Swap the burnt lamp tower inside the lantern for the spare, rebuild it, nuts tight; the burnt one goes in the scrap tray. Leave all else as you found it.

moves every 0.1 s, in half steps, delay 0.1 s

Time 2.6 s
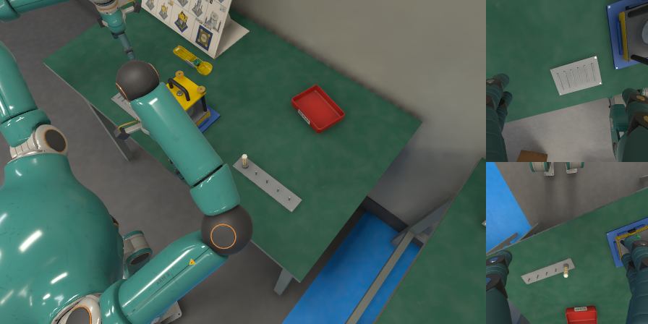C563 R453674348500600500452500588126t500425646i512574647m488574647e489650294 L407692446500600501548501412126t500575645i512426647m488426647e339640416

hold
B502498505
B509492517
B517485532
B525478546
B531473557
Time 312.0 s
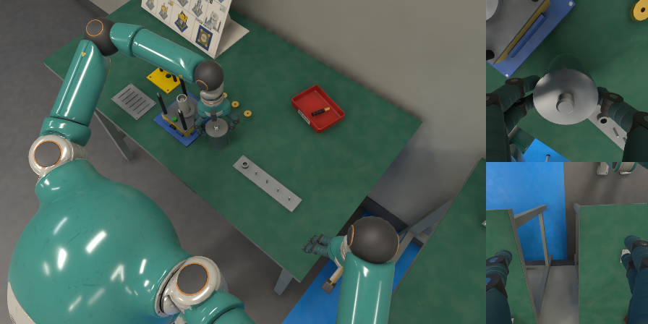C563 R546689283500600500424500565126t500425646i512574647m488574647e525658217 L475720392499600501600501504060t500539645i512462647m488462646e407657421

L495438503e491468491
L489420508e483460489
L484416514
L479422517500498500500
L479436519500486500500
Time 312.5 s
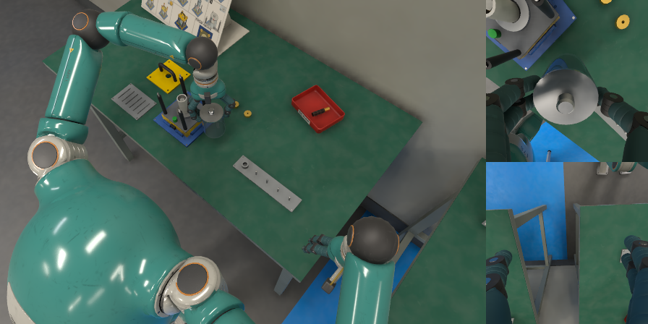C563 R546690283500600500424500565126t500425646i512574647m488574647e525658216 L471698395499600501600501506060t500539645i512462647m488462646e402649419

L479448519500472500500
L474454523500464500500
L470452526500462500500
L463450531500464502500
L459448534500464502500
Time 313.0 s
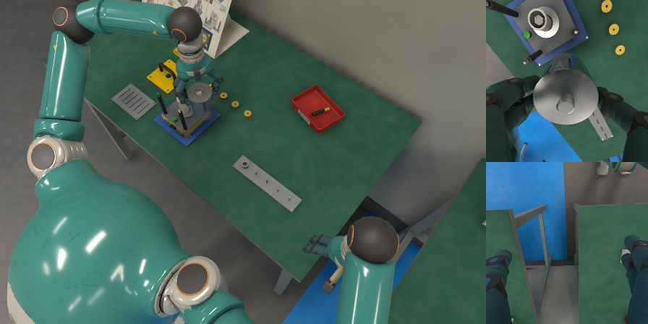C563 R546689283500600500424500565126t500425646i512574647m488574647e525658216 L463685402499600501592500539060t500539645i512462646m488462646e393644418

L461452535500464500500e458482494
L463458533500464500500e461482492
L467470530500464500500
L470482526500466500500
L472494524500470502500
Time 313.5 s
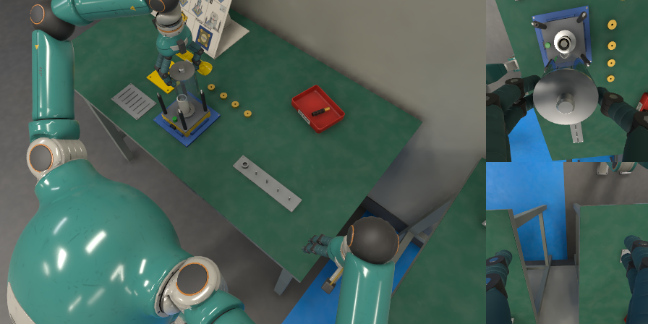C563 R546689283500600500424500565126t500425646i512574647m488574647e525658216 L454677410500600500576500565060t500539645i512462646m488462646e383641417

L474506523500474502500
L477530521502484500500
L479556519
L486574514
L495584507
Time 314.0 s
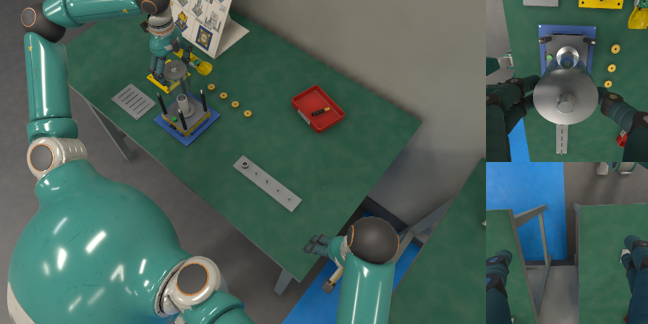C563 R546689283500600500424500565126t500425646i512574647m488574647e525658216 L448687415499600501568500574060t500539645i512462646m488462646e375646419

L500586502
L500584500500498500500e491522509
L500566500e493514505
L500544500
L500522500
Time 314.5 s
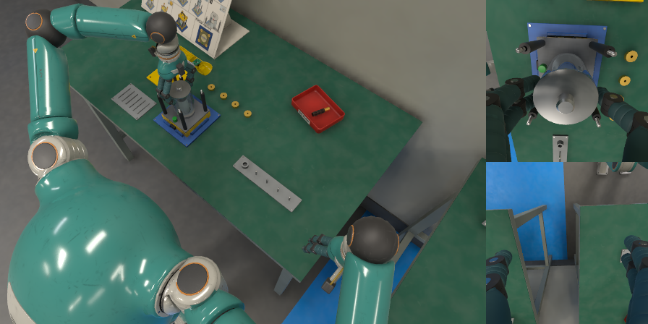C563 R546689283500600500424500565126t500425646i512574647m488574647e525659217 L448707415499600501567500574060t500539645i512462646m488462646e374652422

hold
hold
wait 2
L500502502498500500500
L499504504496500499500
hold
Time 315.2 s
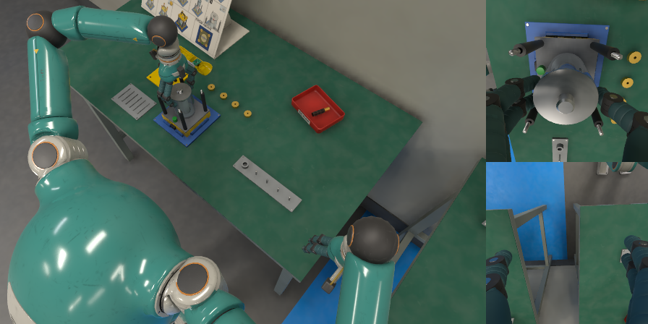C563 R546689283500600500424500565126t500425646i512574647m488574647e525659217 L448708416500600499567501574060t500539645i512462646m488462646e373653422

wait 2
L502500500
L502502500
L500504500
L500508500
L500508500
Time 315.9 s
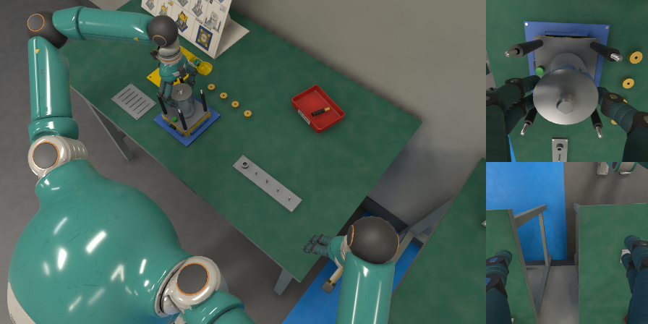C563 R546689283500600500424500565126t500425646i512574647m488574647e525659217 L448709416500600499567501574060t500539645i512462646m488462646e373653422

L500508498
L498508498
L498508498
L498508500
L500508500
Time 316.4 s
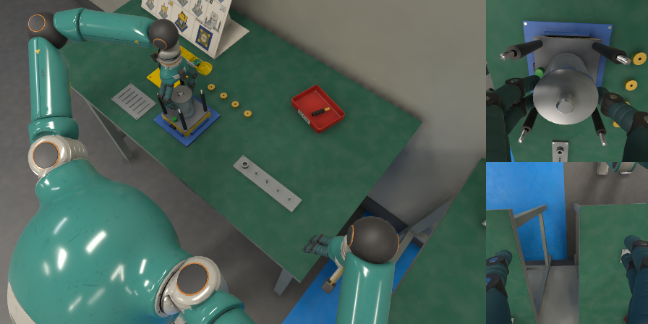C563 R546689283500600500424500565126t500425646i512574647m488574647e525659217 L448711415500600499567501574060t500539645i512462646m488462646e373654423

L500500500
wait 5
Lt500482497i500514498m500515498
Lt500491499i500507499m500507499
Lt500501500i500499500m500499500
L500500500t500502500i500498500m500498500
L500498500t500503500i500497500m500497500
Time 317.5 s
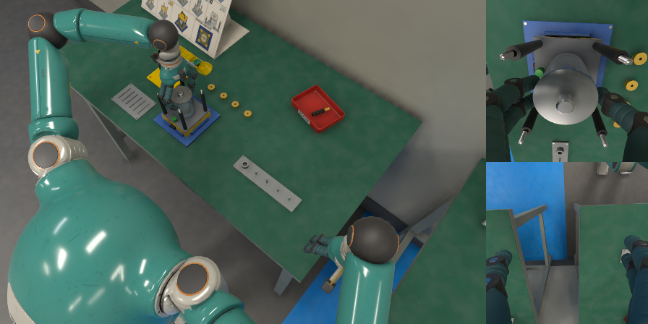C563 R546689283500600500424500565126t500425646i512574647m488574647e525659217 L448711415500600499567501574063t500541645i512461646m488460646e373654423

L500490500t500503500i500497500m500497500
L500480500t500507500i500493500m500493500
L500466500t500506500m500494500
L500452500t500504500
L497442506
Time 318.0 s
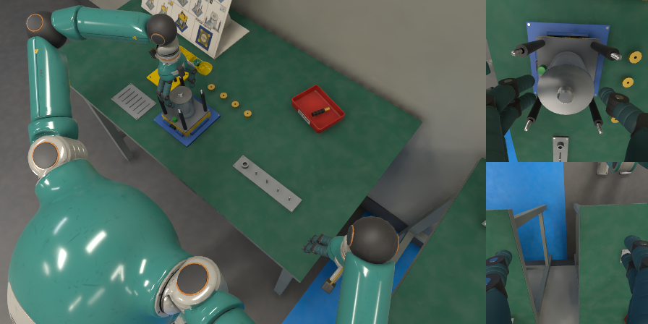C563 R546689283500600500424500565126t500425646i512574647m488574647e525659217 L448703415500600499567501574077t500548645i512454647m488454646e373652422

L494442515
L486462528
L479488543
L473518561
L469538574e469518502
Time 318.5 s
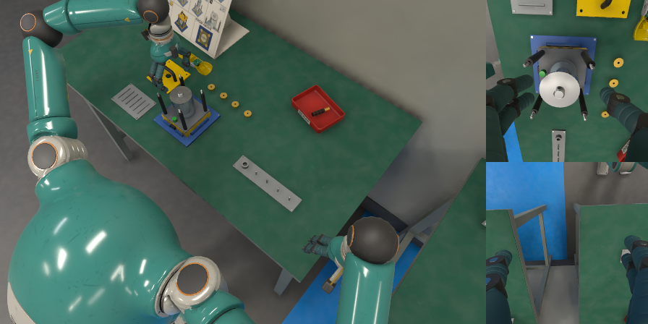C563 R546689283500600500424500565126t500425646i512574647m488574647e525659217 L443697425500600499567501574077t500548645i512453646m488453646e369652421

L466550580502500500500e469520502
L464552582e473522502
L464554582
L464552582
L464552580502500498500
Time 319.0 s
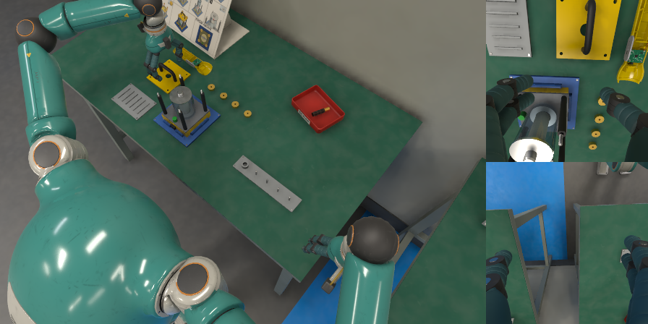C563 R546689283500600500424500565126t500425646i512574647m488574647e525659217 L433711447499600499567501574077t500548645i512453646m488453646e363658422

L469548574504500499500
L476536555
L485522534
L494510515
hold
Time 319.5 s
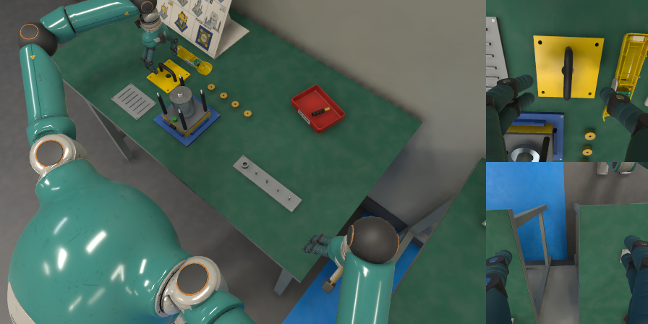C563 R546689283500600500424500565126t500425646i512574647m488574647e525659217 L427720460499600500567500574077t500548645i512453646m488453646e362662423

L500500500
hold
L500502500t500495500i500504500m500505500
L500514500t500487500i500512500m500512500
L500528500i500512500m500512500
L498536500t500488500i500512500m500512500
L498534500t500488500i500512500m500512500
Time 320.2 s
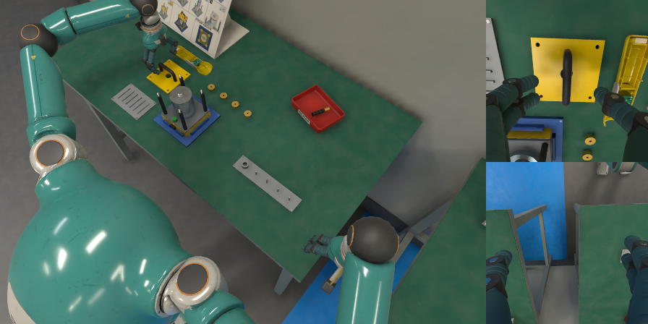C563 R546689283500600500424500565126t500425646i512574647m488574647e525659217 L427725460499600501567500574054t500536645i512465647m488465646e362663423

L498520502t500488500i500512500m500512500
L500508500t500488500i500512500m500512500
Lt500489500i500512500m500512500
L500500500t500497499i500502499m500502499
Lt500491497i500507498m500506498
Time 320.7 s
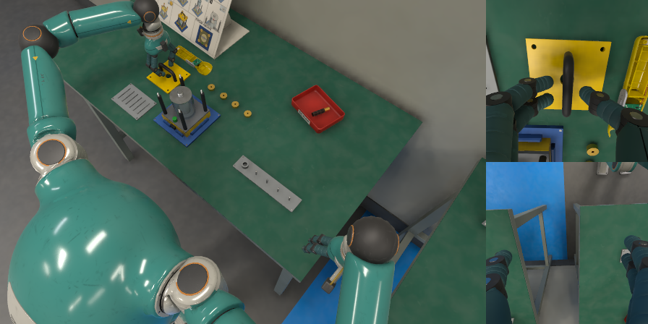C563 R546689283500600500424500565126t500425646i512574647m488574647e525659217 L427728460499600501567500574023t500520646i512480647m488480647e361664423

Lt500499500i500501500m500501500
Lt500493498i500506499m500506499
Lt500490497i500509498m500509498
Lt500501501i500499501m500499501
Lt500499500i500501500m500501500
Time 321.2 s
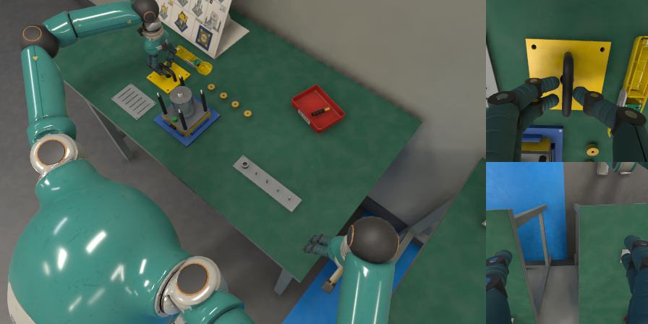C563 R546689283500600500424500565126t500425646i512574647m488574647e525659217 L427728460499600501567500574011t500514644i512485646m488485645e361664423

Lt500493497i500505498m500505498
Lt500484493i500513495m500513495
hold
hold
Lt500487494i500511496
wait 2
L500482500m500511496
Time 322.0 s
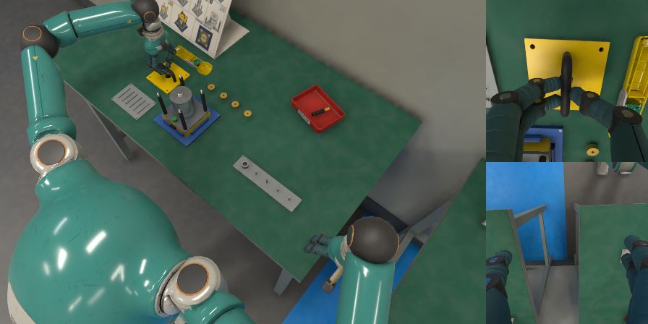C563 R546689283500600500424500565126t500425646i512574647m488574647e525659217 L427728460499600501567500574006t500511643i512487645m488487645e361664423

L500464500
L500440500e503476494
L500422498
L503412492
L506412487
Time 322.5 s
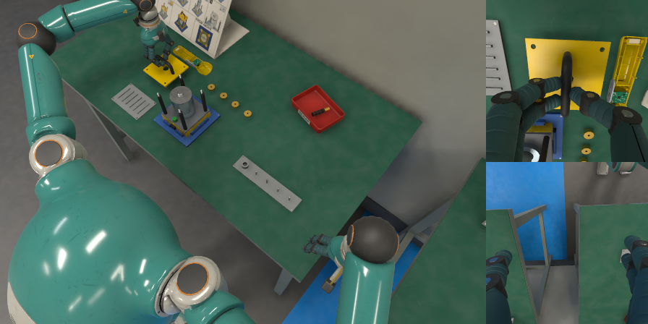C563 R546689283500600500424500565126t500425646i512574647m488574647e525658217 L427713459500600501567500574006t500511643i512487645m488487645e362659422

L512414475500502500500
L515416464
L524424449
L530434436
L534444422498500502500e519472493
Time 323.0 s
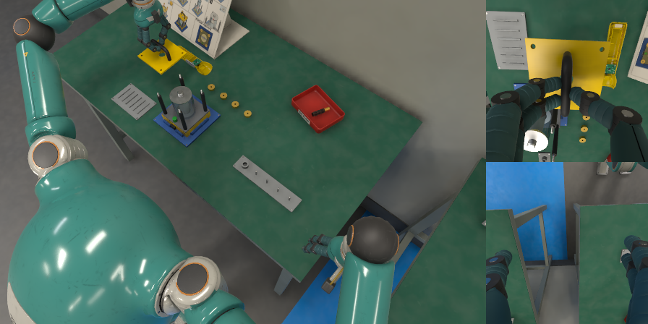C563 R546689283500600500424500565126t500425646i512574647m488574647e525658217 L432691450500600501568499574006t500511643i512487645m488487645e366653421

L537456414e522470491
L540464409
L540472409
L537482412
L533496426
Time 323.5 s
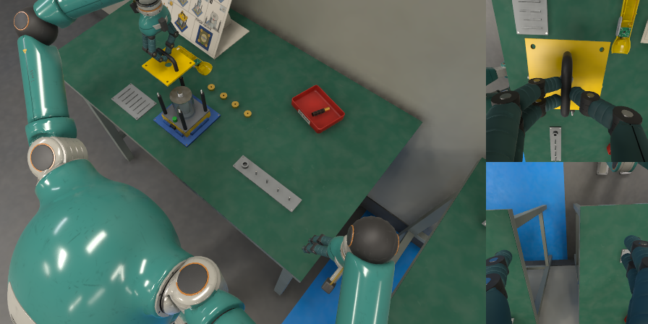C563 R546689283500600500424500565126t500425646i512574647m488574647e525659217 L442681426500600501568500574006t500511643i512487645m488487645e372646419

L524520445
L515540464
L509544483
L505538495
L500522498
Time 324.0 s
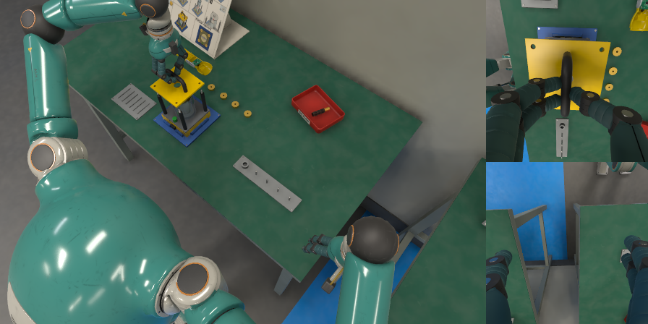C563 R546689283500600500424500565126t500425646i512574647m488574647e525659217 L448689415500600501568500574006t500511643i512487645m488487645e375648420

hold
hold
hold
L502502502
L501504504
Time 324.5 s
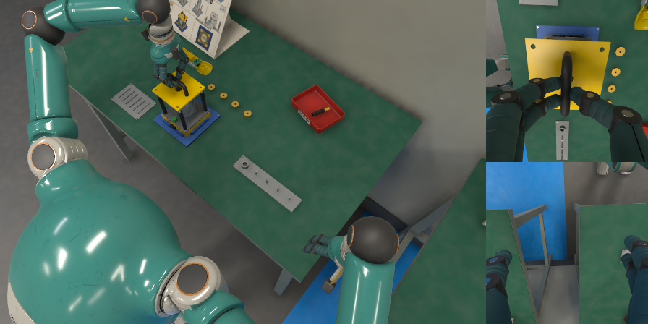C563 R546689283500600500424500565126t500425646i512574647m488574647e525659217 L447690415500600501568500574006t500511643i512487645m488487645e374648420

L500506502498500500500
L500508500
L500508500e494494497
L500508500e496494497
L500506500e500500500
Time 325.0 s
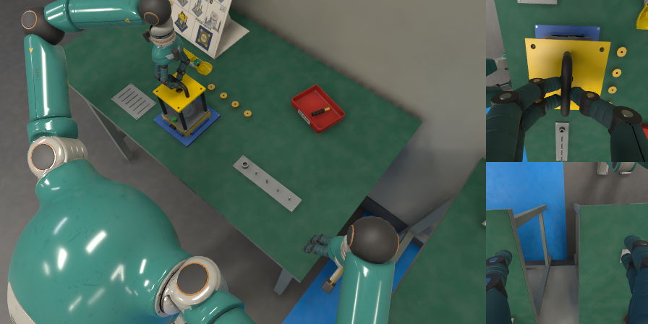C563 R546689283500600500424500565126t500425646i512574647m488574647e525658217 L448693415500600500568500574006t500511643i512487645m488487645e374648420

L500508500
L500508500
L500508500
L500508500
L500508502
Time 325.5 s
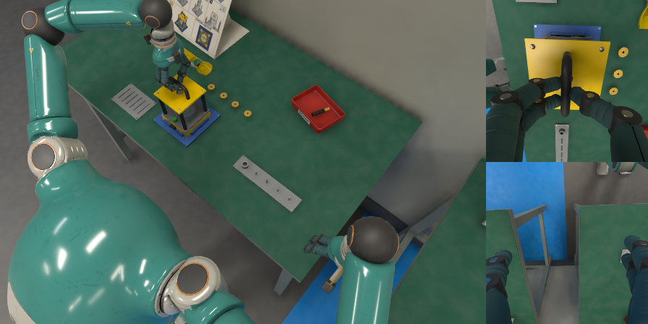C563 R546689283500600500424500565126t500425646i512574647m488574647e525659217 L448695415500600500568500574006t500511643i512487645m488487645e374649420

L500508502
L500506500
L500506500
L500500500
hold
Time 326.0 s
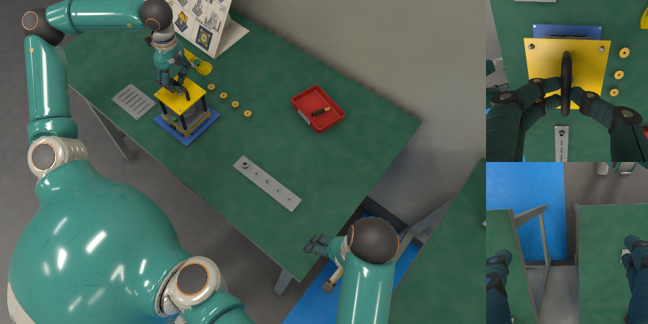C563 R546689283500600500424500565126t500425646i512574647m488574647e525659217 L447696415500600500568500574006t500511643i512487645m488487645e373649421

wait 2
L500498500
hold
Lt500493497i500506498m500506498
Lt500501500i500501500m500501500
Lt500502500i500499500m500499500
L500498500t500502500i500497500m500497500
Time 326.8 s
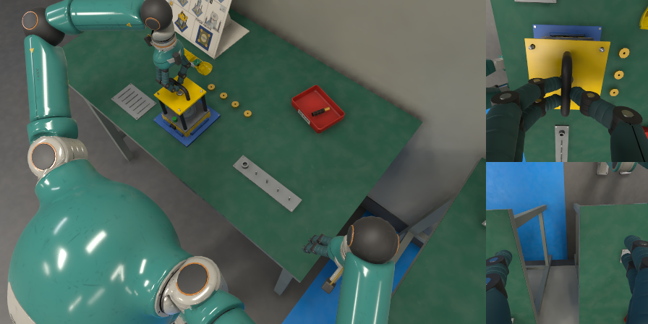C563 R546689283500600500424500565126t500425646i512574647m488574647e525659217 L447696415500600500568500574009t500513644i512486645m488487645e373649421

L500486500t500503500i500496500m500496500
L500464500t500507500i500493500m500493500
L504452501t500508501i500494501m500494501
L512452502t500507502i500495501m500495501
L527470506t500505502m500497501
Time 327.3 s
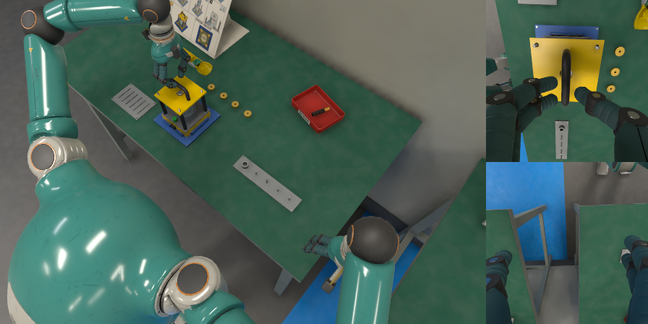C563 R546689283500600500424500565126t500425646i512574647m488574647e525659217 L448688416500600500568500574023t500520644i512480646m488480646e376646420

L547498513502502500500t500503501
L566526518502504500500i500499500
L582544522500504500500m500499500
L587554525500504500500e581514500
L589558525e581516496
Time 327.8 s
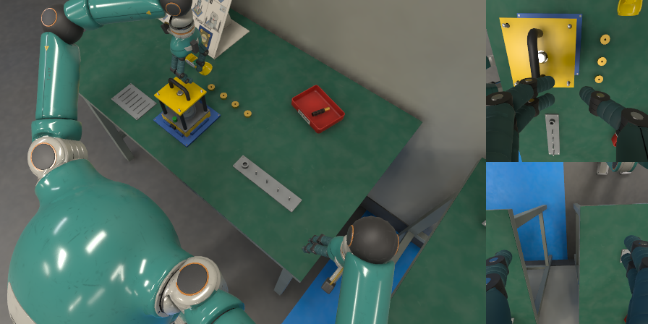C563 R546690283500600500424500565126t500425646i512574647m488574647e525659217 L467694421499600500570501572029t500524645i512478646m488478646e394648420

L582562522502504500500
L572572521
L558580517502502498500
L545586513
L529588508
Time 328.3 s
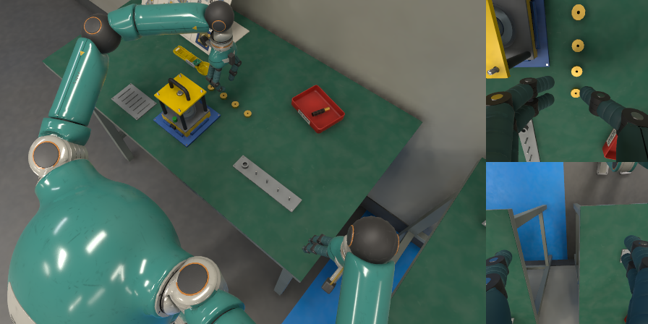C563 R546689283500600500424500565126t500425646i512574647m488574647e525659217 L484711426499600501572501570029t500524645i512477646m488477646e411657420

L519592507
L510578503
L504556501
L500532500
L500514500
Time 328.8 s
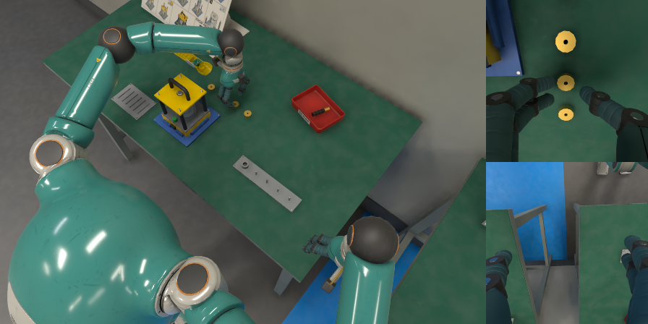C563 R546689283500600500424500565126t500425646i512574647m488574647e525659217 L487731427499600501572500570029t500524645i512477646m488477646e413666421

hold
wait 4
L500498500
hold
hold
hold
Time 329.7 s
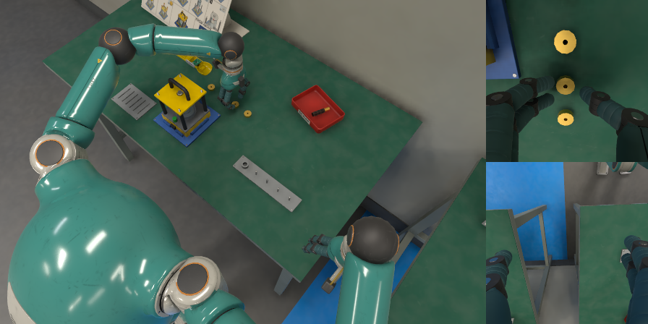C563 R546689283500600500424500565126t500425646i512574647m488574647e525659217 L487732427499600501572500570029t500524645i512477646m488477646e413666421

L500502500
L500506500
L500510500
L500510500
L500510500
L500510500
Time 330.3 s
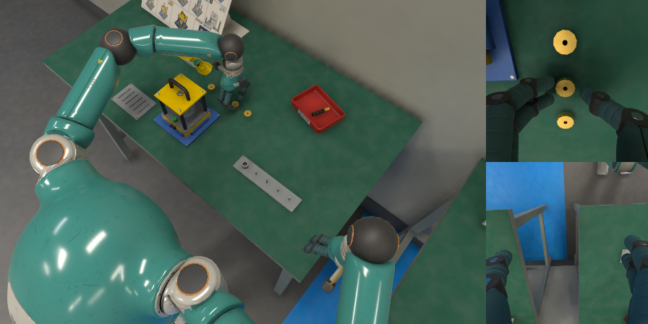C563 R546689283500600500424500565126t500425646i512574647m488574647e525659217 L488734427499600501572500570029t500524645i512477646m488477646e413667422

L500510500
L500510500
L500510500
L500510500
L500510500
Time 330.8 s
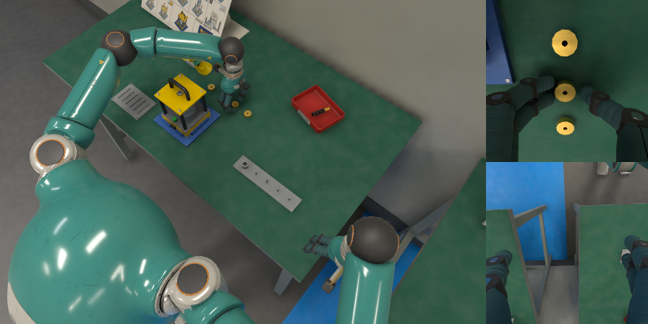C563 R546689283500600500424500565126t500425646i512574647m488574647e525659217 L488737427499600501572500570029t500524645i512477646m488477646e414668422

L500510500
L500500500
Lt500501500
hold
hold
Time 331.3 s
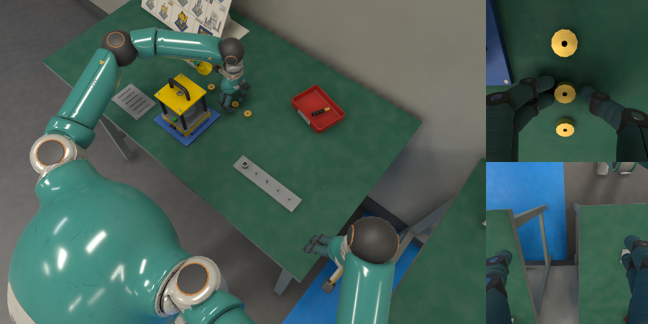C563 R546689283500600500424500565126t500425646i512574647m488574647e525659217 L488737427499600501572500570029t500524645i512477646m488477646e414669422

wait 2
Lt500494500i500506500m500506500
Lt500496500i500502500m500502500
Lt500493498i500505499m500505499
Lt500488496i500509497m500509497
L500496500t500486495i500511497m500511497
L500484500
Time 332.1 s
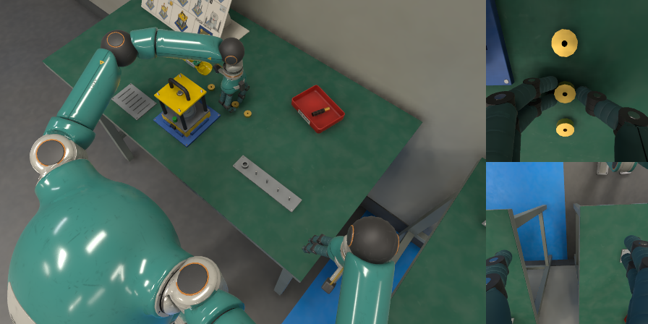C563 R546689283500600500424500565126t500425646i512574647m488574647e525659217 L488737427499600501572500570015t500515644i512484645m488483645e414669422

L500464500t500490496i500509498m500510497
L500440500t500490496
L498418498t500489496i500509497m500510497
L495408495m500510497
L489408490
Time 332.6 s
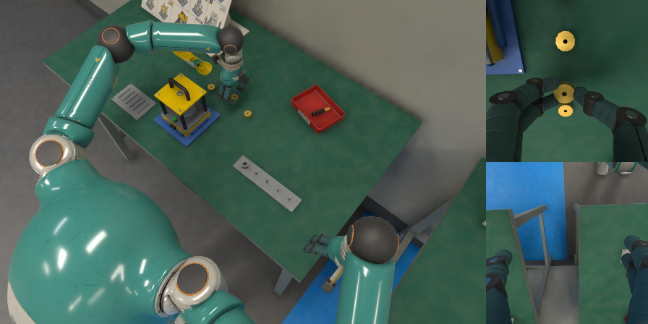C563 R546689283500600500424500565126t500425646i512574647m488574647e525659217 L487719426500600501572500570014t500515644i512485646m488484646e412661420

L480410485
L469412479
L456418469500502502500
L443424461500504502500e452458497
L432434454498504500500e437460499
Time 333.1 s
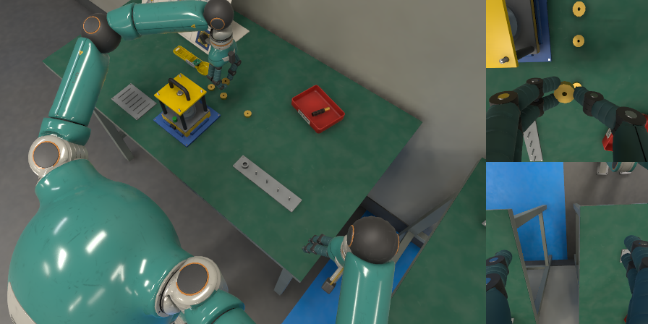C563 R546689283500600500424500565126t500425646i512574647m488574647e525659217 L477696419499600501573500569014t500515644i512485646m488484646e404650419

L425444446498504500500
L419452444500504502500
L417460443500504502500
L423470446498504502500
L434488454498504502500
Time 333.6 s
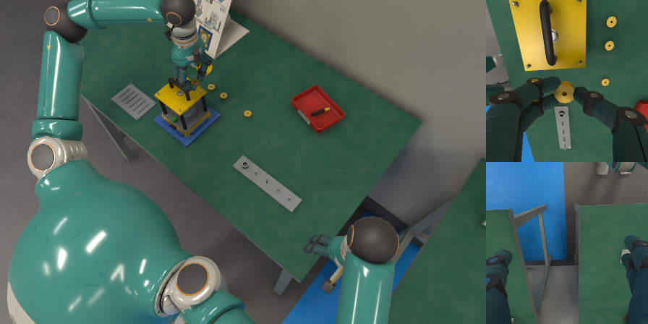C563 R546689283500600500424500565126t500425646i512574647m488574647e525658217 L456684404500600501575499566014t500515644i512485646m488484646e385644419

L452516467
L471536478
L485542490e483508504
L496534497
L500516500
